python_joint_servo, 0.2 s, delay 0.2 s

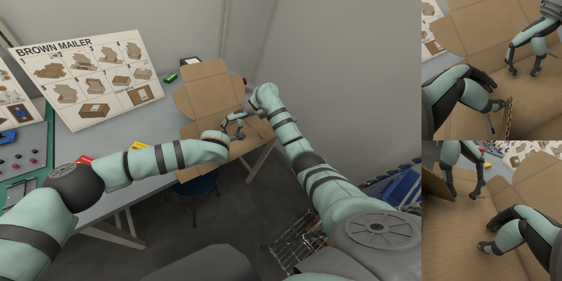R joints 43 42 0 75 118 -120 3, 531 -307 819, -30 15 -94, 56 82 -5, 31, tips 13 18 104, 18 61 105, 4 62 105. L joints 85 3 -74 80 54 -90 146, 481 -226 840, 5 -49 -87, -98 -18 4, 26, tips 14 -20 105, 18 -59 106, 4 -59 105. Torso joints 183. Base. Head -22 40. Camera 171 -34 1296, 57 -29 -77, -37 -93 7
right.servo_j([0.747, 0.729, 0.000, 1.311, 2.065, -2.092, 0.058])
right.gripper.move(0.031)
right.move_thumb(0.013, 0.018, 0.104)
right.move_index(0.018, 0.061, 0.105)
right.move_middle(0.004, 0.062, 0.105)
left.servo_j([1.482, 0.045, -1.285, 1.399, 0.939, -1.565, 2.545])
left.gripper.move(0.026)
left.move_thumb(0.014, -0.020, 0.105)
left.move_index(0.018, -0.059, 0.106)
left.move_middle(0.004, -0.059, 0.105)
torso.move(0.183)
base.move(0.000, 0.000, 0.000)
head.move(-0.384, 0.697)

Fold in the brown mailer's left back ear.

right.servo_j([0.748, 0.719, -0.008, 1.290, 2.047, -2.092, 0.049])
right.gripper.move(0.041)
right.move_index(0.017, 0.061, 0.105)
right.move_middle(0.000, 0.082, 0.109)
left.servo_j([1.333, 0.395, -1.267, 1.774, 0.806, -1.441, 2.591])
left.gripper.move(0.027)
left.move_thumb(0.013, -0.019, 0.105)
left.move_middle(0.004, -0.058, 0.105)
